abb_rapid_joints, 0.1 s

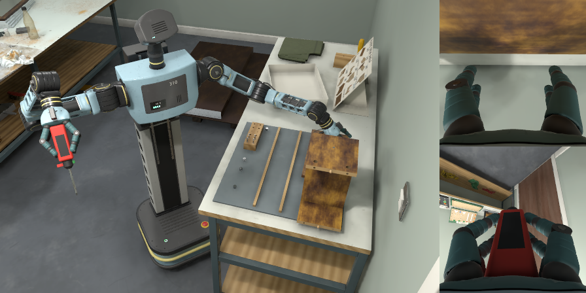R joints 107 86 -58 107 85 -94 -66, 463 -440 510, 74 -7 -67, 9 100 0, 35, tips 18 -27 129, 19 24 130, -19 25 130, -19 -25 130. L joints 11 51 11 73 28 -60 -61, 511 685 107, 47 48 -74, -71 70 0, 112, tips 19 66 132, 19 -66 131, -19 -66 131, -19 66 131. Torso joints 719. Base. Camera 1469 -397 1277, -68 32 -65, 45 89 -3
T_ROB_R: MoveAbsJ [107.2,85.7,-57.9,107.4,84.9,-93.7,-65.9], vmax, fine, tool0;
T_ROB_R: g_MoveTo 34.8;
T_ROB_R: Set_thumb [17.8,-26.6,129.2];
T_ROB_R: Set_index [18.6,24.3,129.5];
T_ROB_R: Set_middle [-18.6,25.1,130.1];
T_ROB_R: Set_ring [-18.6,-24.6,129.7];
T_ROB_L: MoveAbsJ [10.7,51.5,11.4,72.8,27.6,-59.8,-61.4], vmax, fine, tool0;
T_ROB_L: g_MoveTo 111.7;
T_ROB_L: Set_thumb [19.0,66.0,131.6];
T_ROB_L: Set_index [18.6,-66.1,131.1];
T_ROB_L: Set_middle [-18.6,-66.0,131.1];
T_ROB_L: Set_ring [-18.6,66.1,131.0];
Set_torso [718.7];
Set_base [0.0,0.0,0.0];

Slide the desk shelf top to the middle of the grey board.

T_ROB_R: MoveAbsJ [107.3,85.5,-57.8,107.3,84.9,-93.9,-65.9], vmax, fine, tool0;
T_ROB_R: g_MoveTo 19.8;
T_ROB_R: Set_thumb [17.8,3.4,117.1];
T_ROB_R: Set_index [22.6,-20.8,99.5];
T_ROB_R: Set_middle [-13.6,-18.9,104.1];
T_ROB_R: Set_ring [-14.6,20.4,99.7];
T_ROB_L: MoveAbsJ [16.0,50.8,8.2,66.3,27.3,-57.1,-63.7], vmax, fine, tool0;
T_ROB_L: Set_index [18.6,-65.8,130.9];
T_ROB_L: Set_middle [-18.6,-65.9,131.2];
Set_base [-0.1,0.2,0.0];
